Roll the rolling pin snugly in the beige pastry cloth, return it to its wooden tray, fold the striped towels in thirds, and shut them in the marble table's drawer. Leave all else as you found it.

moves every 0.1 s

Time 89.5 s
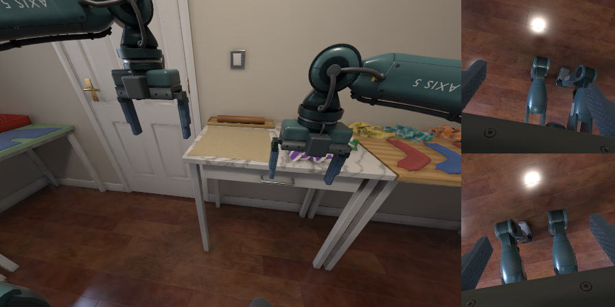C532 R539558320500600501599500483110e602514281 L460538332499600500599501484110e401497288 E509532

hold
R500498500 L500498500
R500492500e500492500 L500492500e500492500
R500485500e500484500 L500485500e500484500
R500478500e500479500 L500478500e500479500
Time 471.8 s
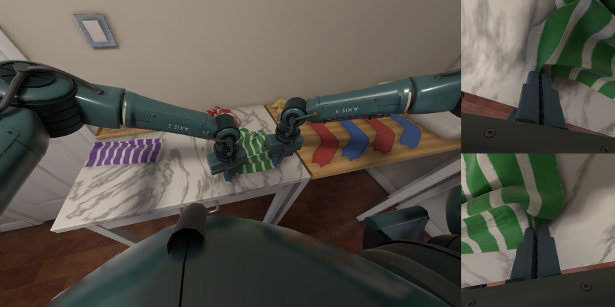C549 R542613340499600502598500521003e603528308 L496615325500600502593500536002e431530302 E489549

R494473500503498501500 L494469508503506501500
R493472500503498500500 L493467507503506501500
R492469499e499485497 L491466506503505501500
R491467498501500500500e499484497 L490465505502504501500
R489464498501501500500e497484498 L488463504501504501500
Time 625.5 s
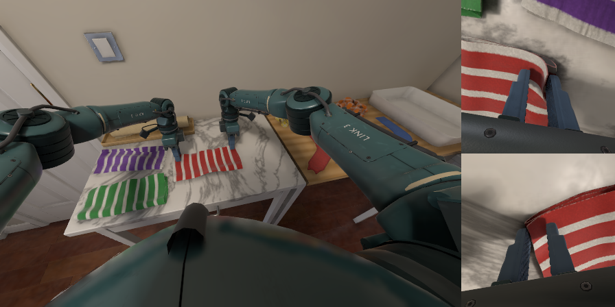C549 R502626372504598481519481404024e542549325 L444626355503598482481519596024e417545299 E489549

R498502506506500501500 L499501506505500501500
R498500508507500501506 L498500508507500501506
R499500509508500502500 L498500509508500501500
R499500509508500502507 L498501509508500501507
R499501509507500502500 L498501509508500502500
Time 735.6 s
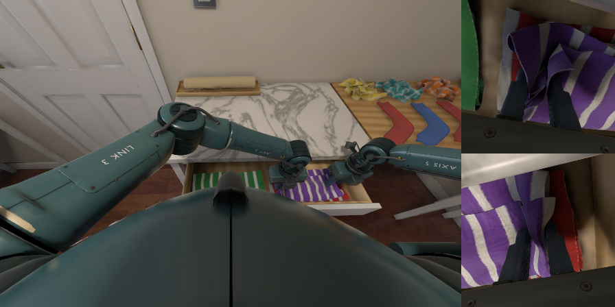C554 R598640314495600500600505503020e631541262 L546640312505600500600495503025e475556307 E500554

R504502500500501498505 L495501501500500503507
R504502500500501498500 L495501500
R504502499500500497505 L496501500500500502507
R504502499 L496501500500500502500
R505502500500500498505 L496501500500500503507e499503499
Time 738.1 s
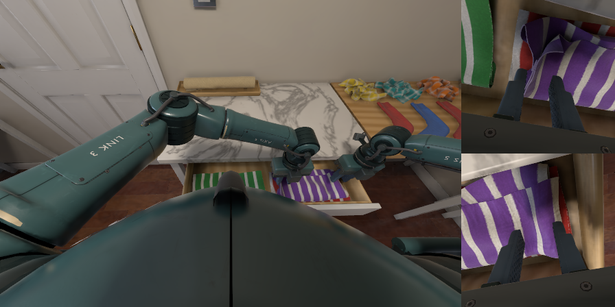C554 R599629314499600500600501503033e632539257 L546629312504600500600496503026e472551309 E500554

R496502500500500502500 L518499500500500493488
R496502500500500502500 L518499500500500493500
R496503500500500502500 L517500500500500493500
R498507500 L511504500501500495500
R499510500 L504509500
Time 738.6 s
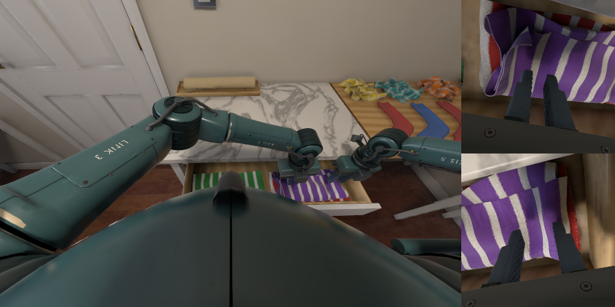C554 R597632314496600500600504503033e632539258 L554630312516599501599484503014e474554308 E500554

R500512500 L500512500500500500500
R500512499 L500512500
R500512499 L500512500
R500511500 L500512500
R500512500 L500512500
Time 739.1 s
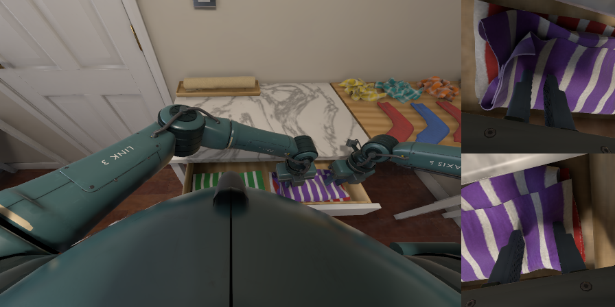C554 R597638314496600500600504503033e631541260 L554636312515599500599485503014e475557306 E500554

R500512499 L499512500
R500509499 L496508500
R500504500 L493503500
L491500500
L490500501
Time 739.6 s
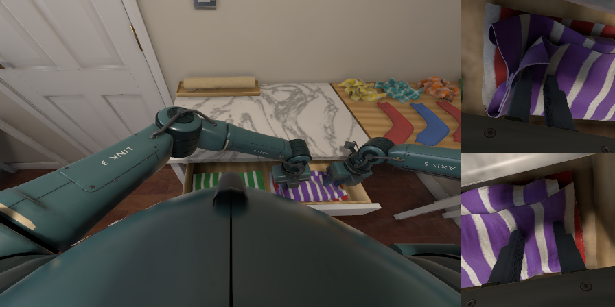C554 R597640314496600500600504503033e631541262 L551639312516599500599484503014e473559307 E500554

L490500501
L490500501
L490500500
L491500500
L491501500
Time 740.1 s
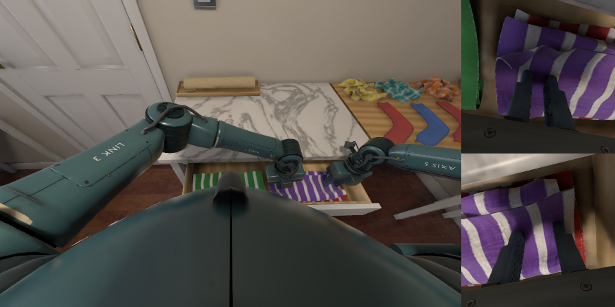C554 R597640314496600500600504503033e631541262 L546639312516599500599484503014e468558309 E500554

L491501501
L494502501
L498503500
L500504499
L499504500
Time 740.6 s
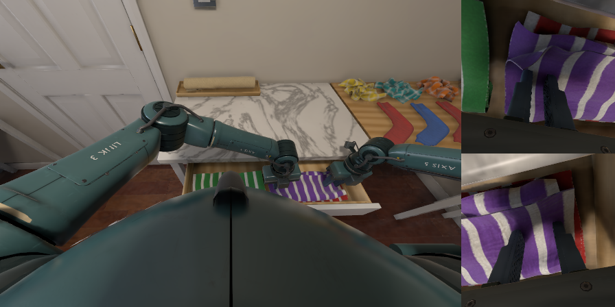C554 R597640314496600500600504503033e631541262 L544640313516599501599484503014e466558310 E500554

R502503500
R504503500
R506503500
R506503499
R505503499
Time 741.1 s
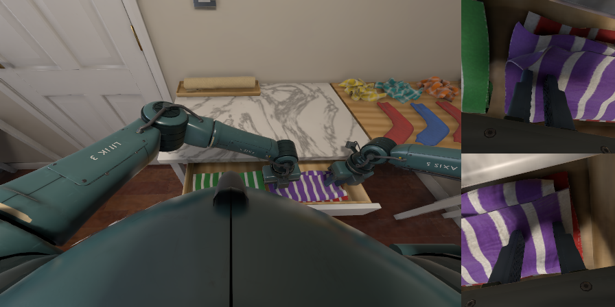C554 R598640314495600500600504503033e631541261 L544640313516599501599484503014e466558310 E500554

hold
hold
hold
R502498499 L499498500
R501492499 L499492500
R499488500 L500488500
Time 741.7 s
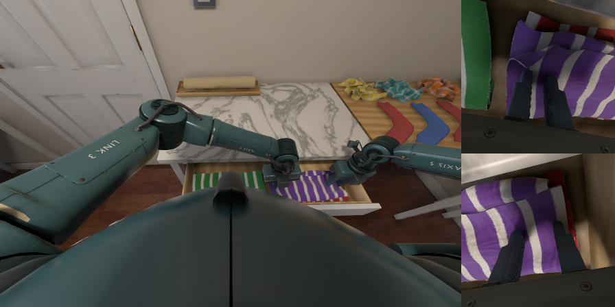C554 R599638314496600500600504503033e631541260 L543637312515599500599485503014e465557310 E500554

R497485500500501500500 L500485500500500500504
R497479499500503499500 L495480499500500502500
R496473498500505499500 L490474499500500504504
R495470497500506499500 L488470498500500505500
R495470496499507499500 L488469498500501506504
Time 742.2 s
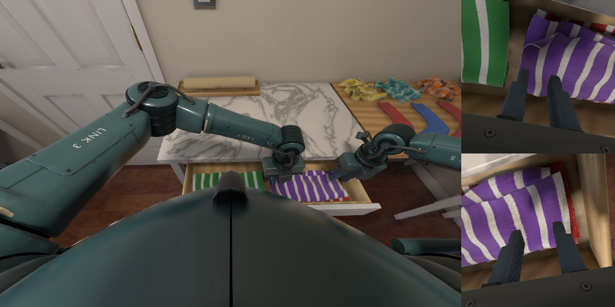C554 R596625313497600501600503495033e633539255 L540625312510599501599490503026e463549313 E500554

R495470497499507498500 L487469498500501506500
R495470497500507498500 L487470499500500506504
R495470497500506499500 L487470499499500505500
R496472497499506499500 L489472498499500505500
R498482498499504499500 L493483499
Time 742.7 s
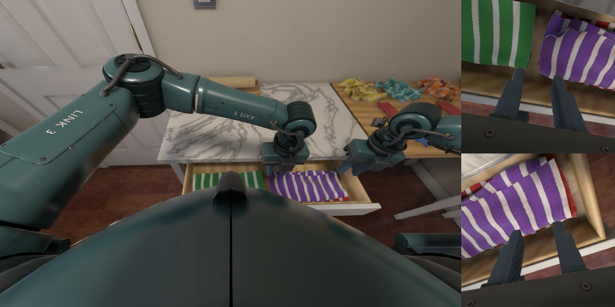C554 R594609312500600500599500483033e634537250 L534609311501600500600499503030e460539315 E500554

hold
hold
R500501500 L500500500
R500500500500500500503 L500500499500499501500
R502498499 L500501494500493501500
